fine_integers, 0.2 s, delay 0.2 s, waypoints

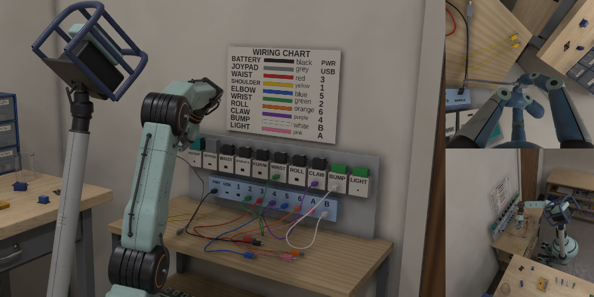R 421 242 249, -5 55 -83, -6 83 55, 20, tips 0 28 101, 12 2 142, -14 3 143. Base. Camera -942 -800 652, 83 51 -22, 53 -85 1
42110,24233,24896,1196,-29751,-8956,2033,0,2804,10087,1249,170,14221,-1359,264,14288,0,0,0

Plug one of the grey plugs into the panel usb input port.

42532,23961,30986,-5171,-30502,-9327,535,0,2806,10082,-492,-62,13231,503,123,13345,0,49,4
